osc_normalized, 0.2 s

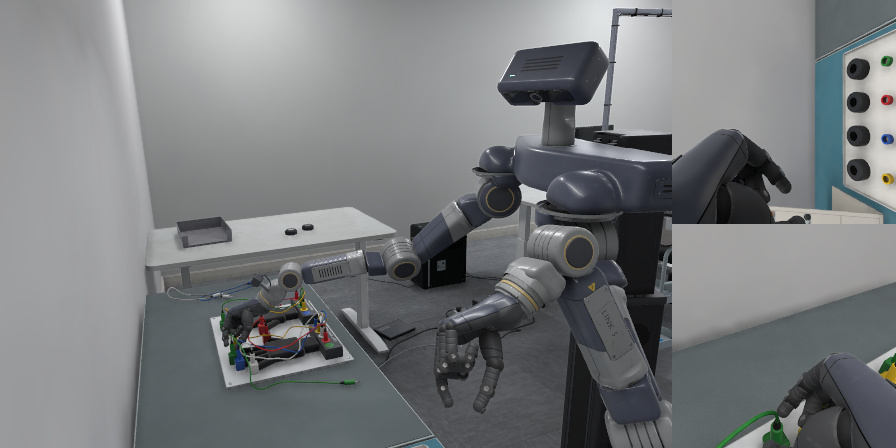R 777 -186 826, 28 47 -84, 87 -50 1, 12, tips 15 27 124, 15 66 125, 6 43 74, -10 40 66, -21 40 58. L 320 446 1073, 20 61 -77, -95 31 0, 12, tips 15 -28 125, 15 -67 126, 6 -44 74, -10 -40 66, -22 -39 59. Base. Camera 463 993 1451, 2 -97 -25, -100 -1 -4

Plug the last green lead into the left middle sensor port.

[-0.001, 0.001, 0.004, 0.000, 0.000, 0.000, 0.76, -0.003, 0.009, 0.001, -0.003, -0.012, 0.003, 0.001, 0.000, 0.014, -0.001, -0.002, 0.008, 0.000, 0.000, 0.000, 0.000, 0.000, 0.000, 0.000, 0.000, 0.000, 0.75, 0.000, 0.000, 0.000, 0.000, 0.000, 0.000, 0.000, 0.000, 0.000, 0.000, 0.000, 0.000, 0.000, 0.000, 0.000, 0.000, 0.000, 0.000]
